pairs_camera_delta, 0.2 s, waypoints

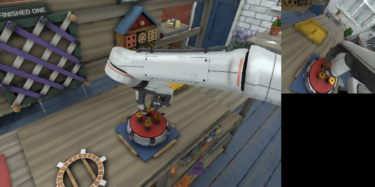R 37 60 699, -3 77 63, 76 -39 52, 28, tips 21 42 177, 33 92 178, 9 92 178, -14 57 94, -30 56 85. Base. Camera 614, 3 -78 -63

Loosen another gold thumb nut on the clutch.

position x=-1 y=+2 z=+1 rotation rx=+0.0 ry=+0.1 rz=-0.1 grip=-9 thumb thumb_x=+0 thumb_y=+5 thumb_z=+0 index index_x=+0 index_y=-4 index_z=+0 middle middle_x=+0 middle_y=-4 middle_z=+0 ring ring_x=+0 ring_y=+0 ring_z=+0 little little_x=+0 little_y=+0 little_z=-1 | base forward=+0 left=+0 turn_left=+0.0
